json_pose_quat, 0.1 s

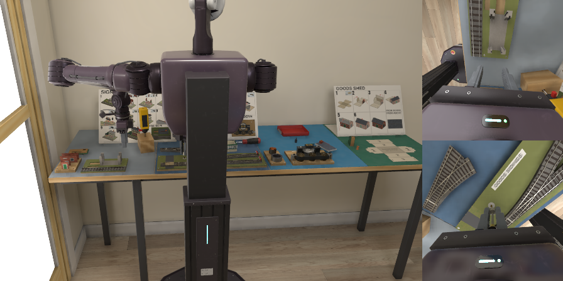R 380 64 49, 0 0 -100, -71 -71 1, 13. L 362 342 115, -1 0 -100, 100 -1 -1, 43. Base. Camera -1196 104 792, 91 -10 -40, -10 -99 1
{"right": {"position": [0.380, 0.064, 0.049], "rotation": [0.003, 0.924, -0.381, -0.001], "gripper": 0.013}, "left": {"position": [0.362, 0.342, 0.115], "rotation": [0.001, -0.710, -0.704, 0.004], "gripper": 0.043}, "base": [0.000, 0.000, 0.000]}

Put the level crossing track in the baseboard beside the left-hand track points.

{"right": {"position": [0.383, 0.063, 0.045], "rotation": [0.002, 0.924, -0.381, -0.001], "gripper": 0.000}}
